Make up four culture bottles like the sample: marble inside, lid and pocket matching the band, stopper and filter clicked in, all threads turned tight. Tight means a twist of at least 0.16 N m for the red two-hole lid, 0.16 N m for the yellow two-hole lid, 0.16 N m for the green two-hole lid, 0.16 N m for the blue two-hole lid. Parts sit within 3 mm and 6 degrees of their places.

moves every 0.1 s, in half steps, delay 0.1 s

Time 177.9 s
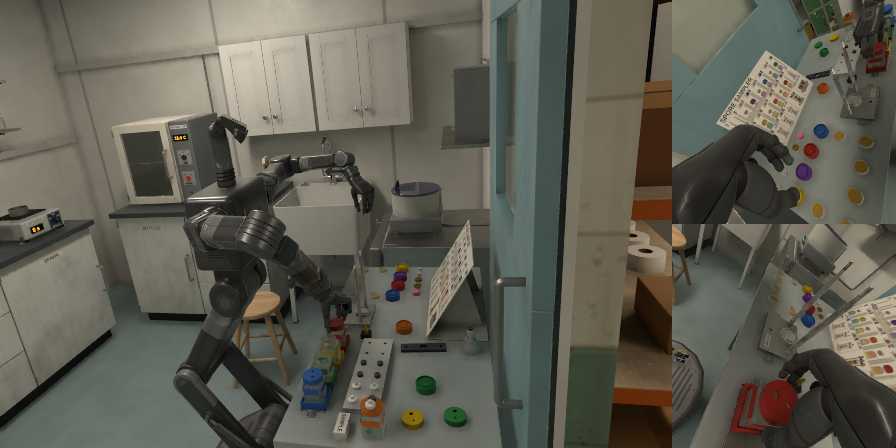C519 R479697579500600499547500588064t515507625i524586625m506586625r490540566l479539560e445593509 L511645706500600500440500580027t515474625i524433625m506432625r490460566l479461560e430603759

R502498498500484500500e496508494
R500498500500486500500e496512494
Re496508494
R498498498e500500500
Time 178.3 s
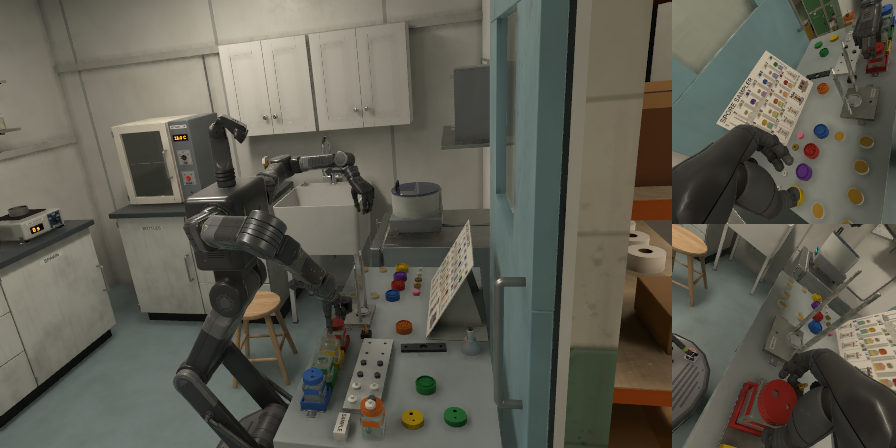C519 R479698579500600499538501593064t515507625i524586625m506586625r490540566l479539560e445594509 L511645706500600500440500580027t515474625i524433625m506432625r490460566l479461560e430603759

hold
hold
R498498498502502500500t500502500i499497500m500497500
Rt500504500i499495500m500495500
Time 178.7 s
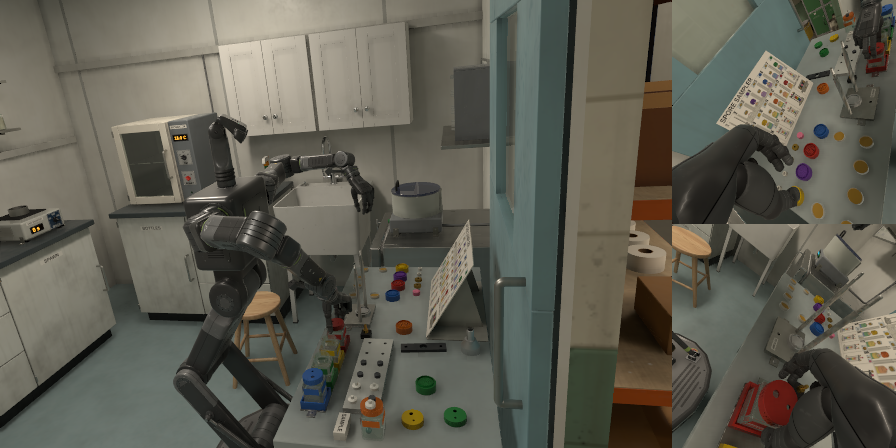C519 R479697579500600499537501593064t515507625i524586625m506586625r490540566l479539560e445594509 L511645706500600500440500580027t515474625i524433625m506432625r490460566l479461560e430603759

R496500498502502500500m500495500
Rt500503500i500495500m500495500
Rt500503500i500495500m500495500
Rt500503500i500495500m500495500
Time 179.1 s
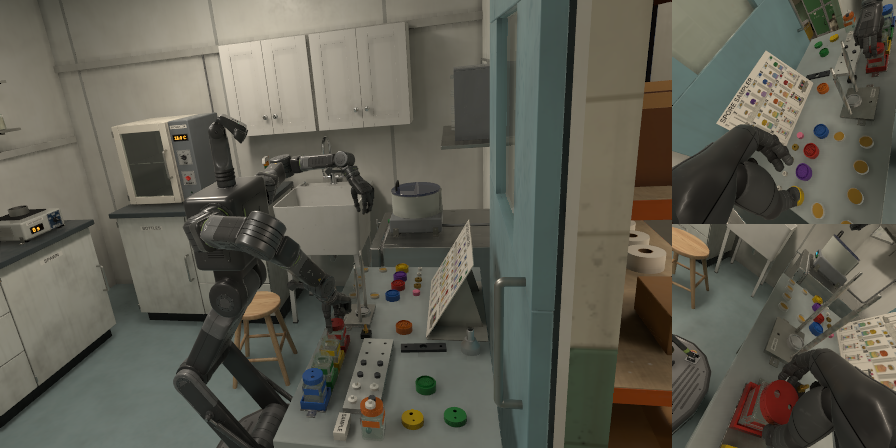C519 R478698579500600500538500593056t515510625i523581625m506581626r490540566l479539560e445594509 L511645706500600500440500580027t515474625i524433625m506432625r490460566l479461560e430603759

R500498498t499504500i500495500m500495500
R500498498500502500500t499499500i500498500m500500499
R498500498500506500500t500511498i500495499m500495498r500500499l500500499e500496500
R498500498500512500500t501524496i499490498m500489497r500500497l500500497e492510492
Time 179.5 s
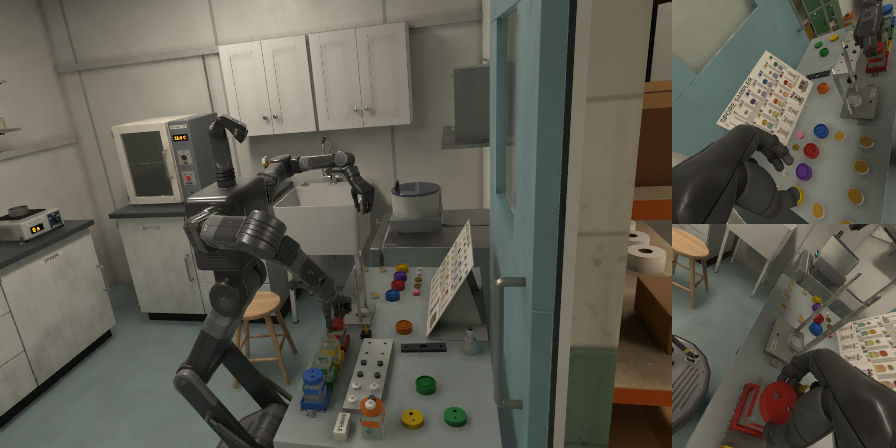C519 R478697580500600500538500592051t515511625i524576626m506578626r490540566l479539560e445593509 L511645706500600500440500580027t515474625i524433625m506432625r490460566l479461560e430603759

R498500500500516500500t503533493i499485497m500485496l501500497e478530476
R500498498500518500500m500484496r500500497
R500498498500518500500t503532492i498483496m500482495r500500497l501501497
R500498498500518500500
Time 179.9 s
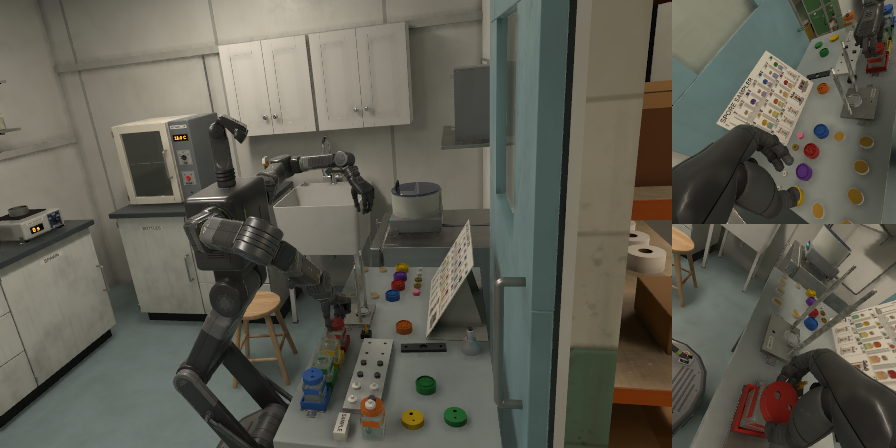C519 R478698580500600500547500588047t515514624i524576625m506577625r490540563l479539557e442598506 L511645706500600500440500580027t515474625i524433625m506432625r490460566l479461560e430603759

R500500498500528500500t503532492r500500497
R500500498500554500500r500501497l500500498
R498500496498582500500
R500500494498602498500t504532492i498484497r500501497l500500498
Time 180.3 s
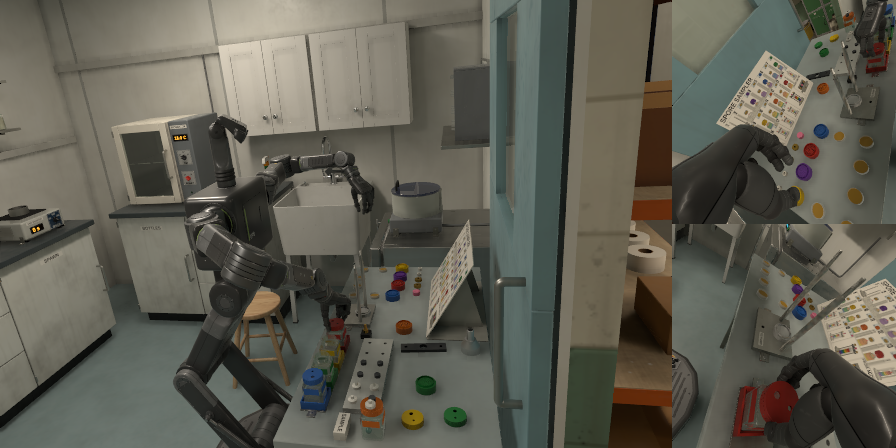C519 R478698580499600500564501576047t515514624i524575625m507577625r490540560l479540554e434611499 L512645706500600500440500580027t515474625i524433625m506432625r490460566l479461560e430603759

R502498494500612498500e502590522
R502500496502620498500
R502500498500620498500r500501499l500501499e557578563
R500500500500616500500e568570575
